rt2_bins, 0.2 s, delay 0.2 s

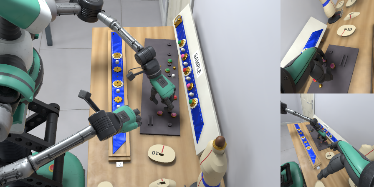R 391 -242 278, -21 37 -91, 80 60 6, 96, tips 15 -12 123, 21 106 124, 4 106 125, -13 107 122, -28 104 102. L 568 34 48, 0 0 -100, -71 71 1, 18, tips 17 -24 107, 17 -70 108, 6 -44 74, -10 -40 66, -21 -39 60. Base. Camera 394 -1116 1305, 6 70 -71, 100 -6 2

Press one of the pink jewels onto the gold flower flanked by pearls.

0 128 128 128 128 128 128 0 128 128 128 128 128 128 128 128 128 128 128 128 128 128 128 127 128 115 128 128 128 207 128 128 128 128 128 128 128 128 128 128 128 128 128 128 128 128 128 128
